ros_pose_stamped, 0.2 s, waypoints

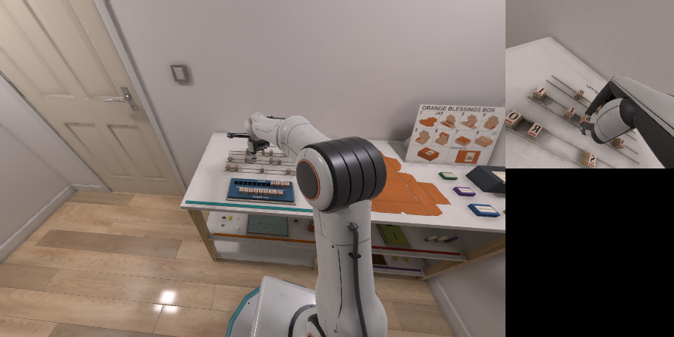R 689 352 51, 1 -1 -100, 98 19 1, 6, tips 22 45 177, 22 83 178, 9 62 101, -14 57 90, -30 56 81. Base. Camera 21 180 633, 69 19 -70, 27 -96 0
pose: {position: {x: 0.6887, y: 0.3524, z: 0.0513}, orientation: {x: 0.638, y: 0.770, z: 0.000, w: 0.006}}
gripper: {position: 0.0059}
thumb: {thumb_x: 0.0215, thumb_y: 0.0452, thumb_z: 0.1765}
index: {index_x: 0.0224, index_y: 0.0827, index_z: 0.1781}
middle: {middle_x: 0.0090, middle_y: 0.0621, middle_z: 0.1011}
ring: {ring_x: -0.0138, ring_y: 0.0571, ring_z: 0.0901}
little: {little_x: -0.0299, little_y: 0.0565, little_z: 0.0812}
base: {forward: 0.0000, left: 0.0000, turn_left: 0.000}

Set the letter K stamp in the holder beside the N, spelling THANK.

pose: {position: {x: 0.6851, y: 0.3510, z: 0.0720}, orientation: {x: 0.638, y: 0.770, z: 0.000, w: 0.006}}
gripper: {position: 0.0000}
thumb: {thumb_x: 0.0225, thumb_y: 0.0562, thumb_z: 0.1735}
index: {index_x: 0.0244, index_y: 0.0727, index_z: 0.1751}
middle: {middle_x: 0.0090, middle_y: 0.0620, middle_z: 0.0971}
ring: {ring_x: -0.0138, ring_y: 0.0571, ring_z: 0.0861}
little: {little_x: -0.0290, little_y: 0.0569, little_z: 0.0790}
